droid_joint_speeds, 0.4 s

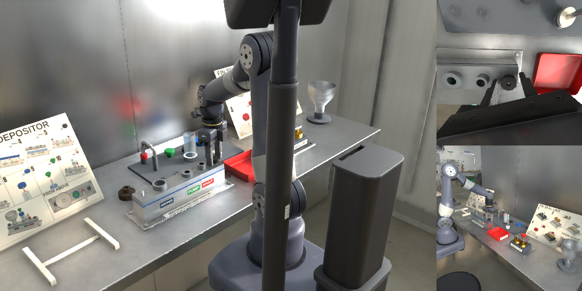R joints 14 18 100 -1 62 148, 413 -89 997, -1 -1 -100, 32 -95 0, 45. Torso joints 497. Base. Camera -495 692 1647, 67 -59 -45, -67 -74 -2

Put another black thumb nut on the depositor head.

[0.00, -0.02, -0.01, 0.00, 0.03, 0.00, 0.59, 0.000, 0.000, 0.000, 0.000]
